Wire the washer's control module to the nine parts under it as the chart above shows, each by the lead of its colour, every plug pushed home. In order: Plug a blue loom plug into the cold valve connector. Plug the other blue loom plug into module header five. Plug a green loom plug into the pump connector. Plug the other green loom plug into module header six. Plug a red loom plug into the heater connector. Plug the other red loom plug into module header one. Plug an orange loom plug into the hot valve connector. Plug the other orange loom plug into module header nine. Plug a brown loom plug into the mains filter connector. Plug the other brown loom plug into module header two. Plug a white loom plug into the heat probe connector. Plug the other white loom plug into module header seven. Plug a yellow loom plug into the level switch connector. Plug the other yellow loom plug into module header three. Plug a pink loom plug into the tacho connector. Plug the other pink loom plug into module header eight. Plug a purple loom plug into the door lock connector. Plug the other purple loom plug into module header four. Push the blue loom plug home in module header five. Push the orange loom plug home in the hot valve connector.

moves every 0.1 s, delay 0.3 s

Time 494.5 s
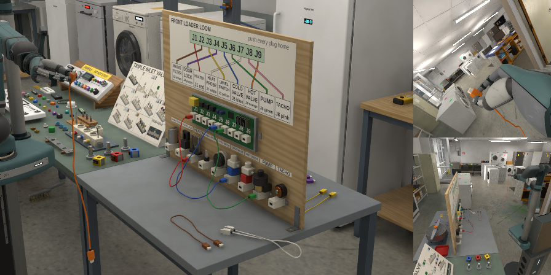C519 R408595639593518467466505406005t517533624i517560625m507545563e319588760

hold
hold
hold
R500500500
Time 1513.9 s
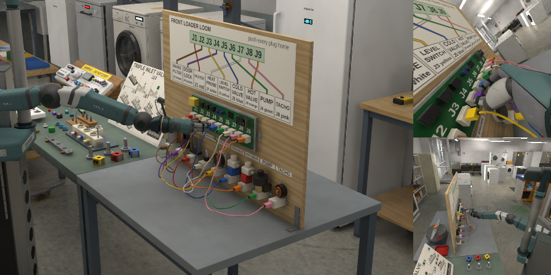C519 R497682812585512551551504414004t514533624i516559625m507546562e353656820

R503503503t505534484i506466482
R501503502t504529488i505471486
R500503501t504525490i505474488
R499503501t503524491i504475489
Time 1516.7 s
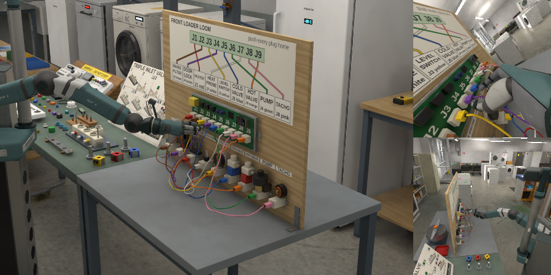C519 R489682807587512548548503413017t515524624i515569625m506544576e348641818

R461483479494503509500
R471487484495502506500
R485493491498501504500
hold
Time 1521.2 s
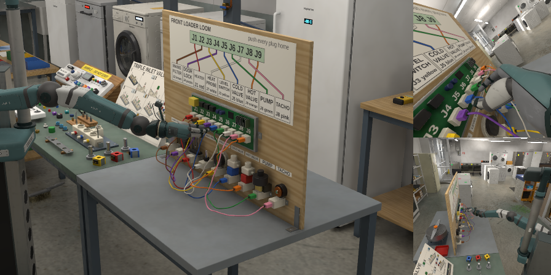C519 R495683799588512547547502412011t515528625i515565625m507543575e352652814

R471496459500506501500
R475496455500507501500
R476496454500507500500
R475496454500507500500
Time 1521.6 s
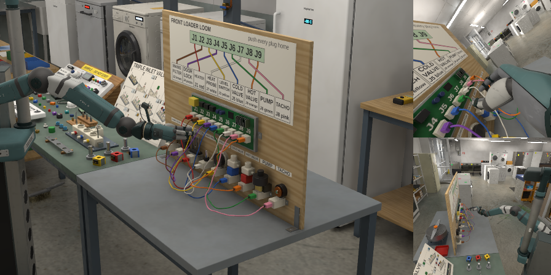C519 R482681785591512540540502408011t515528625i515565625m507543575e347638810

R474497455499507501500
R473496455499507501500
R471496456500507501500
R471497458500507500500
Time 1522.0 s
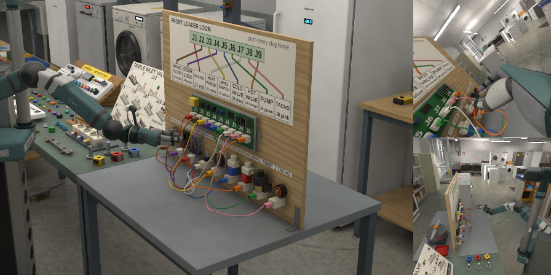C519 R471679766594513531530502405011t515528625i515565625m507543575e341631803

R475497465500506500500
R481498473500505500500
R489498485
hold
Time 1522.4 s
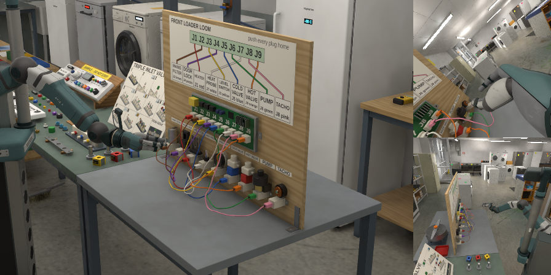C519 R458678747597513521521502402011t515528625i515565625m507543575e335625797

R499500499
hold
B500500501
B503500510
B508500527
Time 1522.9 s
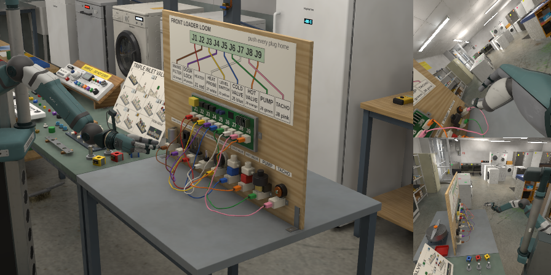C519 R454677742598513517517502402011t515528625i515565625m507543575e333624795

R501500501 B513501545
B516501557
R501500501 B518501562
R500500500 B518501561
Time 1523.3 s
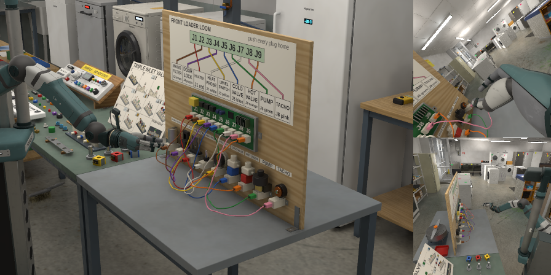C519 R458677747597513521521502402011t515528625i515565625m507543575e335624795

B516501553
B511500539
B506500520
R499499499
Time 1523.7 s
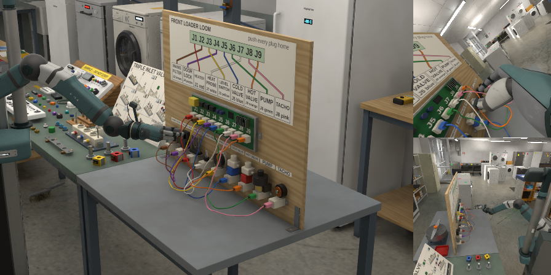C519 R474678779591513540540502408011t515528625i515565625m507543575e343624801

R499500498
R499500499
hold
hold
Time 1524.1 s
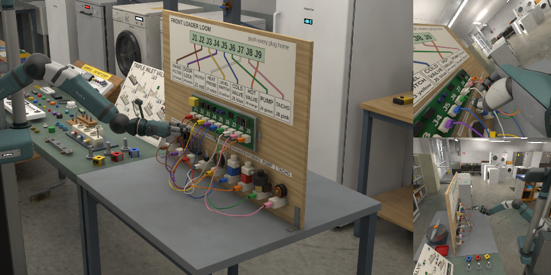C519 R478678787589513544545502411011t515528625i515565625m507543575e346624803

R501501501
R510505506500499500500
R520509512499498500500
R528511517499497499500
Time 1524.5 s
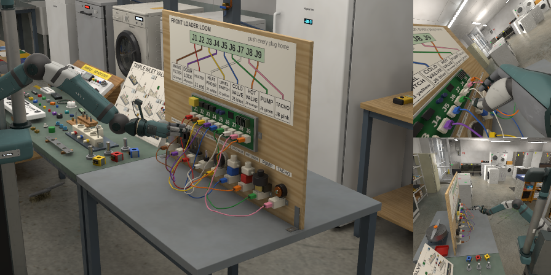C519 R477678787589513544545502410011t515528625i515565625m507543575e346624803

R531510520499497499500
R526507518499497500500
R519503513500498500500
R513501508
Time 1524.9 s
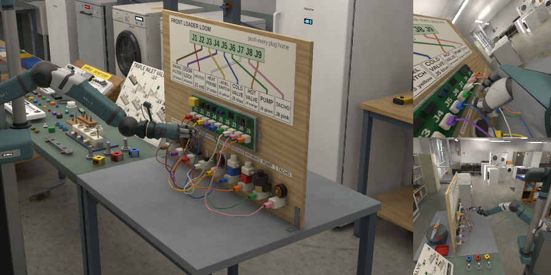C519 R487682793587513547548500412011t515528625i515565625m507543575e351631804

R509501506500499500500
R504501503
hold
hold
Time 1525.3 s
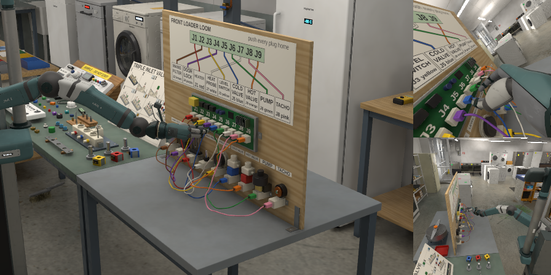C519 R495683798586514550550500414011t515528625i515565625m507543575e356641806

hold
R506500504
R512499508500499500500
R514500510500499500500
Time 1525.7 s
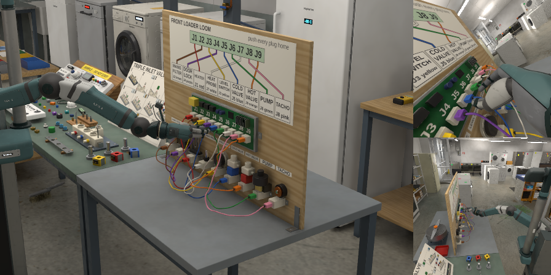C519 R496683798585514550551500414011t515528625i515565625m507543575e356642806

R513500509500499500500
R508500505
hold
hold
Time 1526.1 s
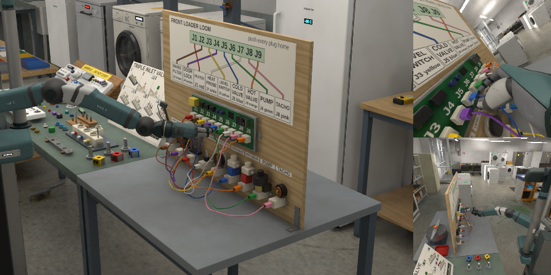C519 R501683802585514552552500415012t515528625i515565625m507543575e358648807

Rm500500499
hold
Rt500506499i500496500
hold
Rt500501500
R500499500500500500500i500496500
